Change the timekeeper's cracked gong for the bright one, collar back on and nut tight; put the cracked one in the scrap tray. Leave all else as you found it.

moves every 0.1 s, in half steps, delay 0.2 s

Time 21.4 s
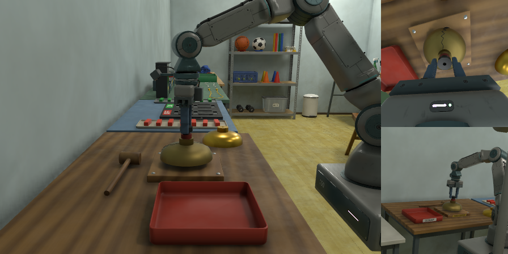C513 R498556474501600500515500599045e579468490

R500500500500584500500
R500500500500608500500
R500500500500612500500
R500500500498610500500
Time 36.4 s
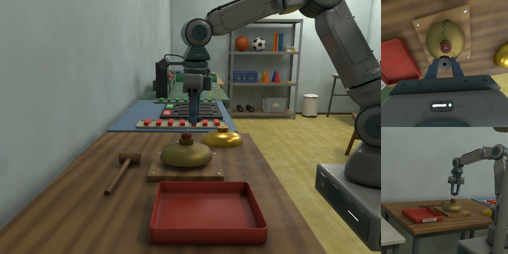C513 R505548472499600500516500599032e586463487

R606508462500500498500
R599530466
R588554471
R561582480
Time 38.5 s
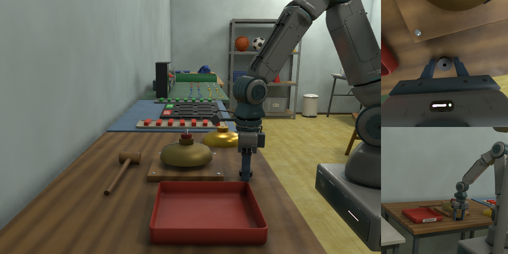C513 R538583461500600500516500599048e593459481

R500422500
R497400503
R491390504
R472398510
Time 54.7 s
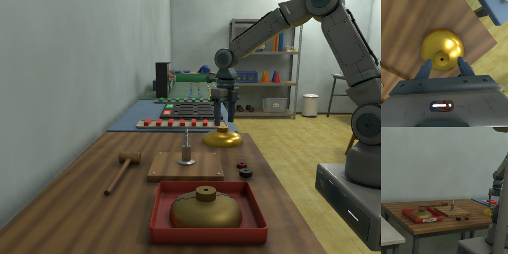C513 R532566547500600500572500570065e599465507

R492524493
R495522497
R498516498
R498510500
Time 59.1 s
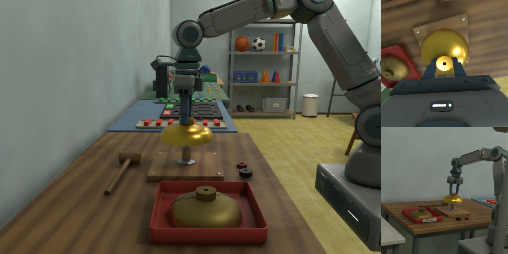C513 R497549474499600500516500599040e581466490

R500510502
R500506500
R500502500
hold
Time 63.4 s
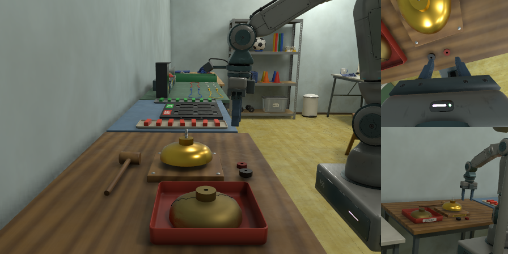C513 R535552478499600500522500597053e612453475

R506592501
R502574500
R500550500
R500528498
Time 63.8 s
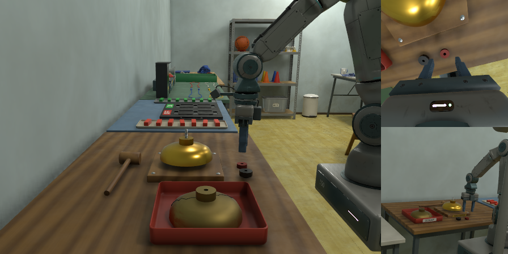C513 R539571478500600500523500597053e607454480

R500514500
R498508500
hold
R500502500
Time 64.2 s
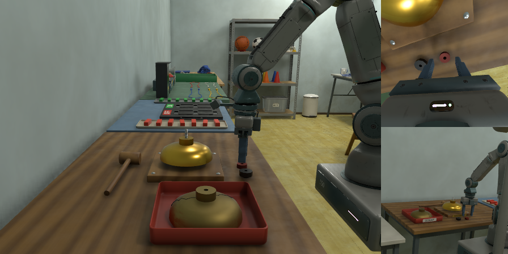C513 R539577478500600500523500597053e602456484

hold
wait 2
R500508500500500500495
R500518500500500500490
R500524500
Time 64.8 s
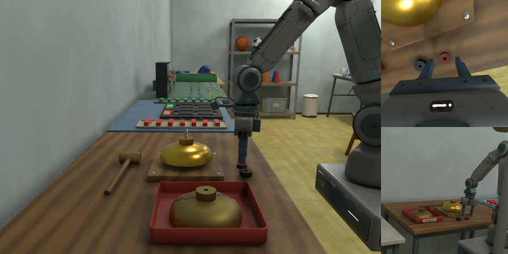C513 R539577478500600500523500597053e601457484

R500520500
R500514502
R500508500
R500504500
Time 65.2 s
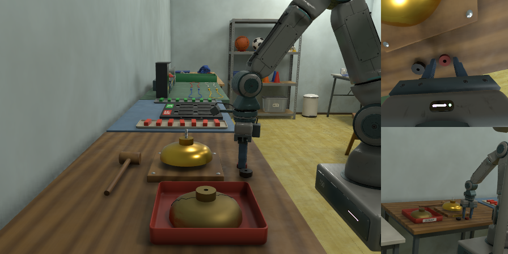C513 R539582478500600500523500597043e598458486

R500502500
hold
hold
R500500500500500500460
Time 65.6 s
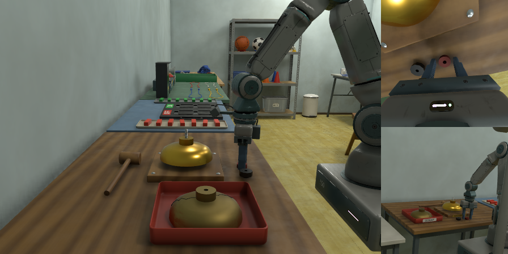C513 R539583478500600500523500597043e597458487

R500500500500500500460
R500500500500500500462
hold
R500496500
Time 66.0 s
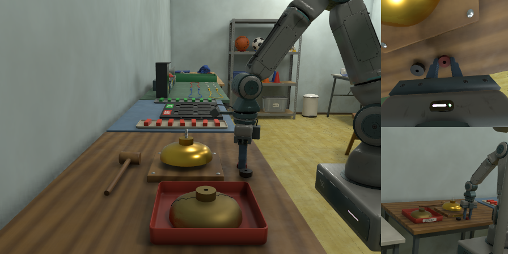C513 R539583478500600500523500597028e597458487

R500486500
R500468500
R500440500500498500500
R500414500
R498396498500496500500
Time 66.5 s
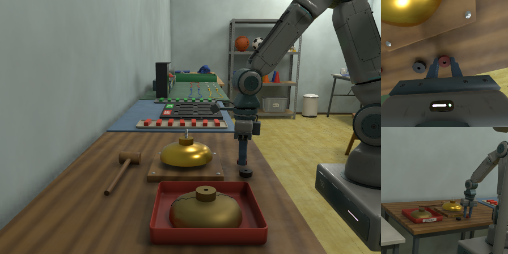C513 R539578478500600500522500597028e600457486

R489394498
R467402497500496500500
R441416494
R414444492500496498500
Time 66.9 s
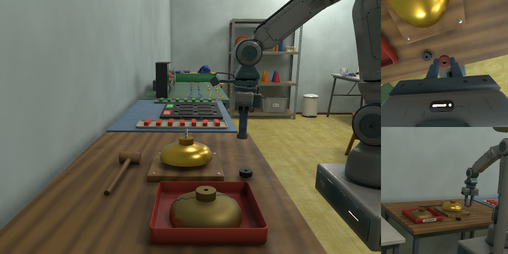C513 R537558478499600500520500598028e612453476

R400470491
R390492491500498500500e404538566
R389498489500498502500
R397504490500496502500
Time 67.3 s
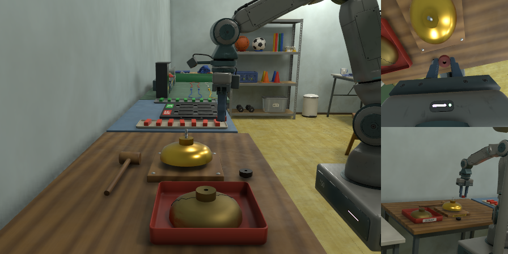C513 R520547477501600500518500598028e604455482

R412508491
R441516494
R471522498
R492516500
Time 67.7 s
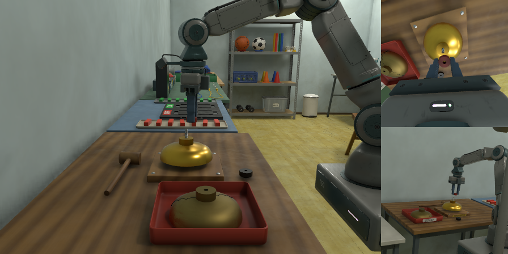C513 R500548475500600500516500599028e585465490

hold
R500502500
R500500500
hold
hold
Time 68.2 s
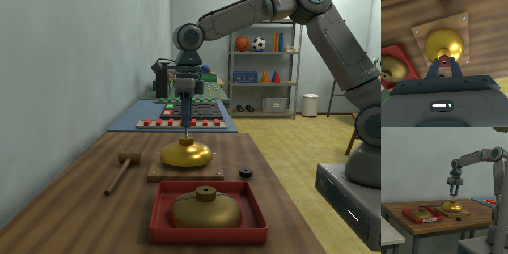C513 R498551474500600500516500599028e581467491

R502506500
R502512500
R500514502
R500512502
hold
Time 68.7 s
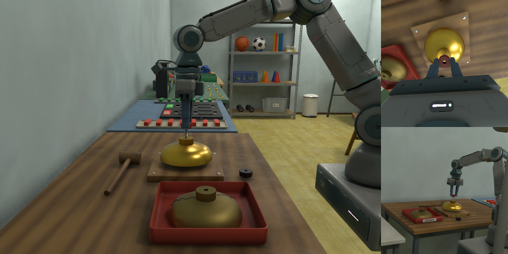C513 R498552474500600500516500599028e581467491

hold
R500500500
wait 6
R500510500
R500518500
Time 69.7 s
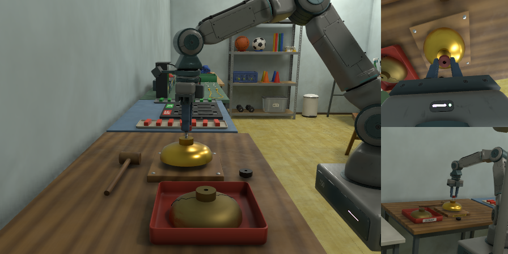C513 R498554475500600500516500599028e580468492

R498524500
R498522500
R500518500
R500512500
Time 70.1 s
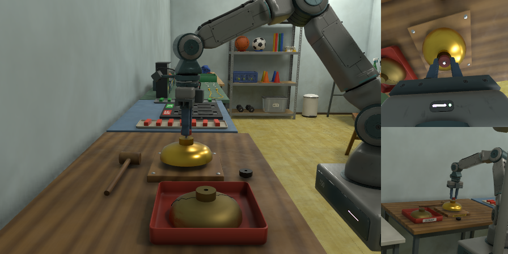C513 R498557475500600500516500599028e579468492

hold
R500502500
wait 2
R500502500500500500516
hold
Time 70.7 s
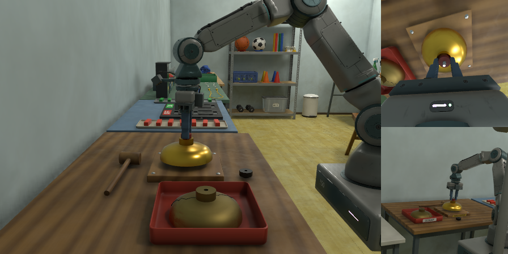C513 R498559475500600500516500599028e578469492

hold
hold
R502492500
R500478500
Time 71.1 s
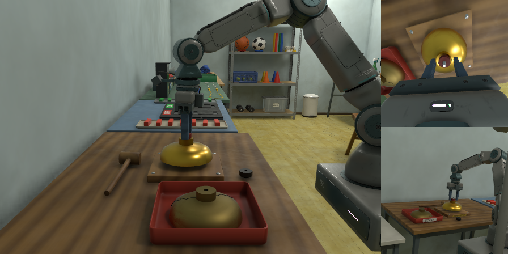C513 R498560475500600500516500599044e578469492

R507454496500500500505
R519430494
R546432486500500500509
R578460473
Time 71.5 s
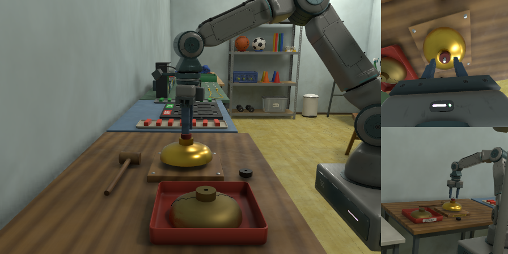C513 R499554474500600500516500599044e580468492

R601488464500500500507
R608498462
R606508462500500498503
R603522463
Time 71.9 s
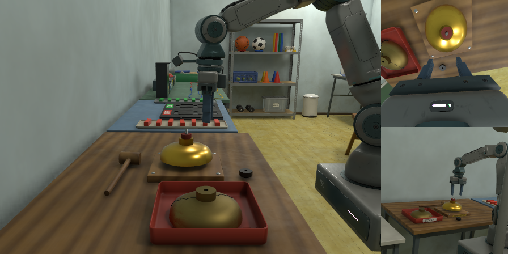C513 R515546469499600500516500599057e595459485

R589548468
R567576477500500500500
R540596487
R517600494
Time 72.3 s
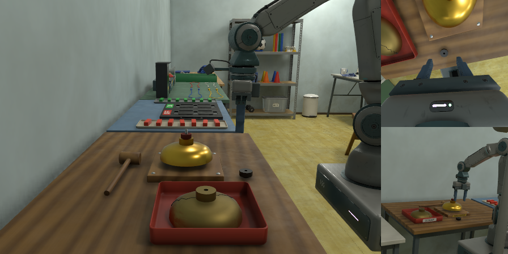C513 R535553462500600500516500599060e611453474

R504586499
R500564500
R500538500
R500520498
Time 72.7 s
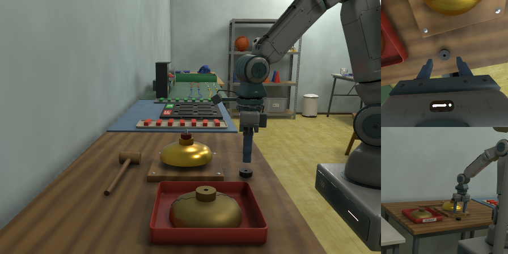C513 R538572461500600500516500599060e604455478

R498510500
hold
R500502500
hold
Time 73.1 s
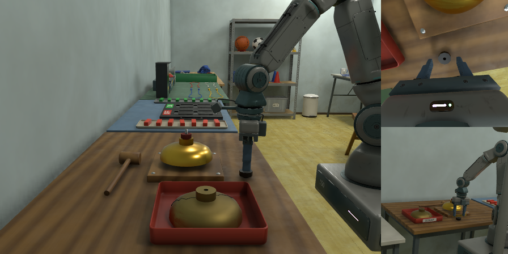C513 R538576461500600500516500599060e599456481

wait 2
R500510500500500500495
R500522500500500500490
R500528500
R500524500
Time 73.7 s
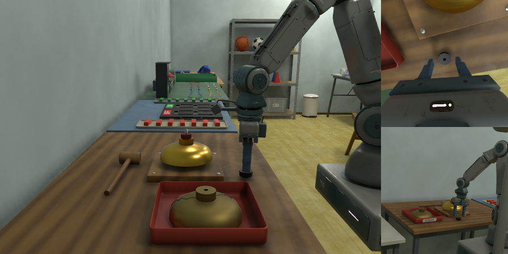C513 R538577460500600500516500599050e599457481

R500518500
R500512500
R500506500
R500502500500500500497
